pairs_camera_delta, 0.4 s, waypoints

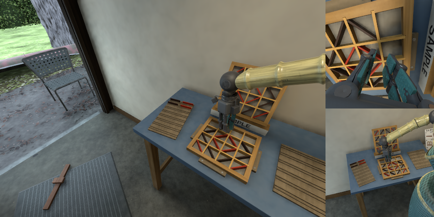R 317 87 712, 13 87 48, 91 -30 30, 26. Base. Camera 608, -4 -77 -64

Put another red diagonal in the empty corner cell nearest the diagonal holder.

position x=-87 y=-72 z=+93 rotation rx=-0.4 ry=-15.7 rz=-12.9
